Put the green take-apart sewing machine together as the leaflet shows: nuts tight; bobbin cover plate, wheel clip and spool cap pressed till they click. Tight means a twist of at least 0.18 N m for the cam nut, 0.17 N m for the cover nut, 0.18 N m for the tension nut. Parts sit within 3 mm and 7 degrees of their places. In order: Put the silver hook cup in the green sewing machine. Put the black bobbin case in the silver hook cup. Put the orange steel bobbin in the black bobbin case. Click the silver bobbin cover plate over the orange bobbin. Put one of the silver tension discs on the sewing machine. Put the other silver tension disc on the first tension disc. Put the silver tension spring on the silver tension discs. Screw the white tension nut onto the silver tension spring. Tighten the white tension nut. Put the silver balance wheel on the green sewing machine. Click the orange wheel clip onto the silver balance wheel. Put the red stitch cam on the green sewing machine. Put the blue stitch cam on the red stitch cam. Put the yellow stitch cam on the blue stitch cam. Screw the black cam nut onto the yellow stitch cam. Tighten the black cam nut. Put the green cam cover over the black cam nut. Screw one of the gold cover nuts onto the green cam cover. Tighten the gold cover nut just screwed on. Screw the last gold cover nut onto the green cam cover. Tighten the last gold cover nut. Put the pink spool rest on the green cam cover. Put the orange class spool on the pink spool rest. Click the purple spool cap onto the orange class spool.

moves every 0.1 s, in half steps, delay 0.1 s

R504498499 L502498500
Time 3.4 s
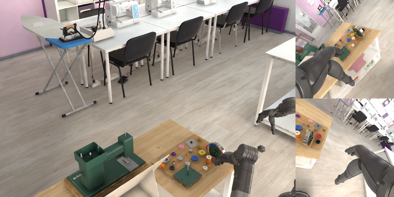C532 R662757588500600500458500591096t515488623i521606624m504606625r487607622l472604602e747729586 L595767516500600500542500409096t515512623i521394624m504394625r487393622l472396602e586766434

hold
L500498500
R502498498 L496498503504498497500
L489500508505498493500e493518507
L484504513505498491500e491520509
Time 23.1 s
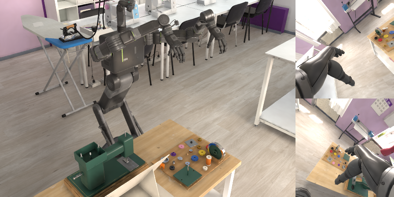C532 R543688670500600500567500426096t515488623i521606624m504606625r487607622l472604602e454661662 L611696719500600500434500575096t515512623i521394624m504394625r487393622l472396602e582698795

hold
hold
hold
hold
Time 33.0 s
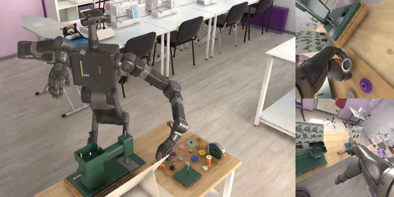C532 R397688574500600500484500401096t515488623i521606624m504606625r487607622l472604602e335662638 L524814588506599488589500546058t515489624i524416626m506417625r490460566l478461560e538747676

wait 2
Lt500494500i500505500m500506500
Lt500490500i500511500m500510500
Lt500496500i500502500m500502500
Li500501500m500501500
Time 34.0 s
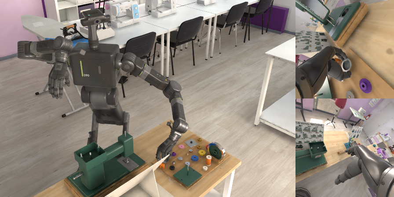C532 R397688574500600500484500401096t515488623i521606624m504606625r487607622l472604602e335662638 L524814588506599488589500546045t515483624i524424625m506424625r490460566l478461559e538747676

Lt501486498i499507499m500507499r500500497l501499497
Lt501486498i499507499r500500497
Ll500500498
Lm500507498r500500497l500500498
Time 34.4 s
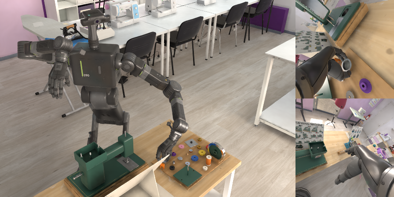C532 R397688574500600500484500401096t515488623i521606624m504606625r487607622l472604602e335662638 L524814588506599488589500546043t515482624i524425625m506425625r490460562l479460556e538747676

hold
L498496500r500499497l500499498
L496484503
L489470506
L468462517500502500500r499499498l500499498
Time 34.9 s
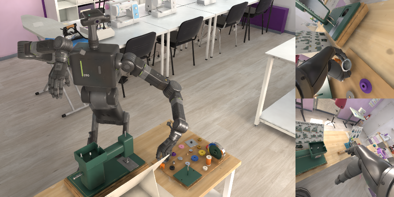C532 R397688574500600500484500401096t515488623i521606624m504606625r487607622l472604602e335662638 L524813588506599488589500546042t515482624i524425625m506425625r490459558l479459553e538747676

L447460526503502504500
L427460540505504505500
L416458545505506507500r500498499
L411458550505508509500
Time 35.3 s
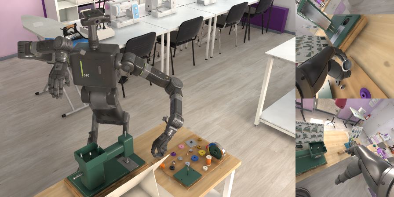C532 R397688574500600500484500401096t515488623i521606624m504606625r487607622l472604602e335662638 L515806593504599489590501544042t516482624i524425625m506425625r490458556l478458551e541743681

L407458551505506509500
L402458549503504506500e509482519
L400460546499504504500e508484513
L396466536496502501500e502496502
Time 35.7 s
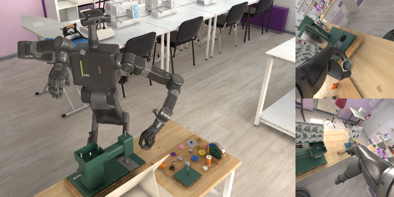C532 R397687574500600500484500401096t515488623i521606624m504606625r487607622l472604602e335662638 L496798603499600492591504541042t516482624i524425625m506425625r490457556l478458551e543739686

L391472527493498497500
L387482505489496492500
L388492483486494490500e458568454
L400504457484494490500e435592443
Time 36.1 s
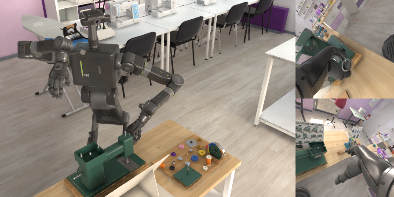C532 R397687574500600500484500401096t515488623i521606624m504606625r487607622l472604602e335662638 L475793607502599487591504541042t516482624i524425625m506425625r490457556l478458551e542741683

L412512441484494490500e422594439
L435516435486494490500e426574443
L452518441491496491500
L471518456493496495500
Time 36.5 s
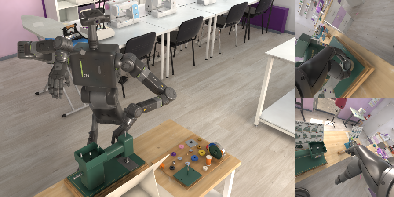C532 R397688574500600500484500401096t515488623i521606624m504606625r487607622l472604602e336662638 L458795596509597478590501544042t516482624i524425625m506425625r490457556l478458551e528758671

L484518472495498497500
L494510489
L498502498
hold
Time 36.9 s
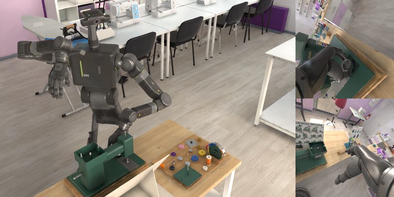C532 R397688574500600500484500401096t515488623i521606624m504606625r487607622l472604602e336662638 L454799589513596476589500546042t516482624i524425625m506425625r490457556l478458551e522763667

Lt500485497
hold
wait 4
L498500502
L498504502
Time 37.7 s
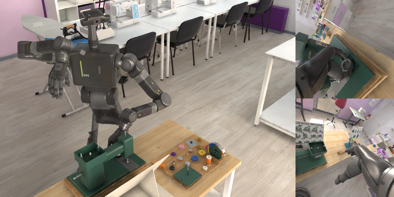C532 R397688574500600500484500401096t515488623i521606624m504606625r487607622l472604602e336662638 L454799589513596475589500546042t515482624i524425625m506425625r490457556l478458551e522763667

L498508500
L498508500
L498508502
L499504504
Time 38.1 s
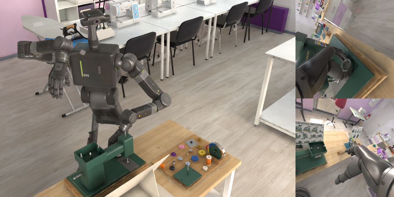C532 R397688574500600500484500401096t515488623i521606624m504606625r487607622l472604602e336662638 L454801589513596475589500546042t515482624i524425625m506425625r490457556l478458551e522763667

L497500507
L497498507
L497500505504500501500
L500498500511500504500
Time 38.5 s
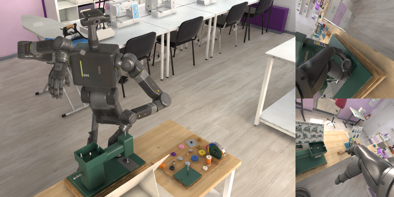C532 R397688574500600500484500401096t515488623i521606624m504606625r487607622l472604602e336662638 L454801590512596475589500546042t515482624i524425625m506425625r490457556l478458551e522764668

L502498498515500508500
L501498496518500509500
L501500496513500508500
L502502498
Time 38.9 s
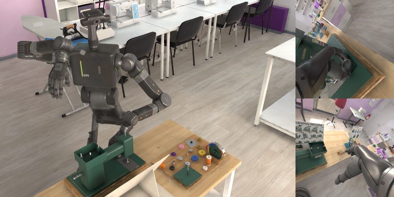C532 R397688574500600500484500401096t515488623i521606624m504606625r487607622l472604602e336662638 L454802589507599486589500546042t514482624i524425625m506425625r490457556l478458551e522763665

L500502500502500502500
hold
hold
hold
Lt502487498i499508499
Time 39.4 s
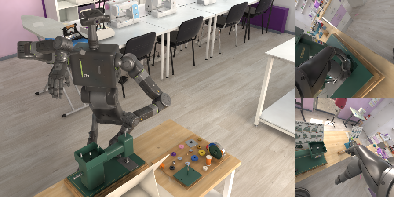C532 R397688574500600500484500401096t515488623i521606624m504606625r487607622l472604602e336662638 L454802589506599488589500546042t514481624i524424625m506424625r490457556l478458551e521762664

hold
hold
Lt501493499i500504499m500504499
Lt499500500i500500499m500501500
Lt500501500i500499500m500499500
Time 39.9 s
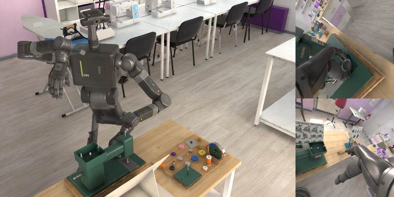C532 R397688574500600500484500401096t515488623i521606624m504606625r487607622l472604602e336662638 L454803589506599488589500546043t514481624i524424625m506424625r490457556l478458551e521762664

Lt500502500i500499500m500499500
Lt500503500i500498500m500498500
Lt500504500i500498500m500498500
Lt501508500i499495500m500495499r500502504l500501503
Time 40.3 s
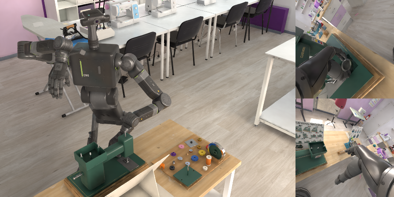C532 R397688574500600500484500401096t515488623i521606624m504606625r487607622l472604602e336662638 L454803589506599488589500546045t514482624i524422625m506422625r490457556l478458551e521763664

Lt501510501m500496500
Lt501511501m500496500r500502507l501502506
Lt502512501m500497501r500500504
L500500502t502513500i501495500r500500503l500500503
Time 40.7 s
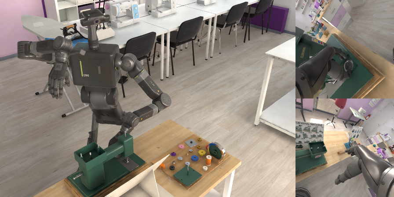C532 R397688574500600500484500401096t515488623i521606624m504606625r487607622l472604602e336662638 L454802589506599487589501546048t514483624i523421625m506418625r490459561l478460555e522762664

Lt502514500m500499500r500500502l500500502
Lt502515500i501494500r500500502l500500502
Lt502515500i501493501m500501500r500500502l501501502
Lt502516500i500492501r500500502
Lt503517500
Lt503518500i500491500r500501501
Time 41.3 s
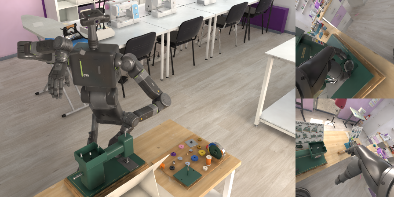C532 R397688574500600500484500401096t515488623i521606624m504606625r487607622l472604602e336662638 L454802589506599487589501546050t514484624i524421626m506417625r490459565l479461559e521762664

Lt503519500i501490500
Lt502510500i501490500
Lt499494500i500499500m500502499
Lt498483500i500505499m500505499r500500498l500499498
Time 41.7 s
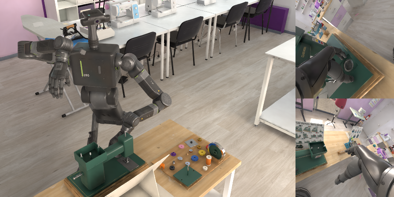C532 R398687574500600500484500401096t515488623i521606624m504606625r487607622l472604602e336662638 L455802589506599487589501546069t517502624i523417626m506417626r490460566l479461559e522762664

Lt499478499i500508499m500507498r500500497l501500497
Lm500505499
Lt500497500i500496500m500496501r500500502l500500502
Lr500500502l500500502
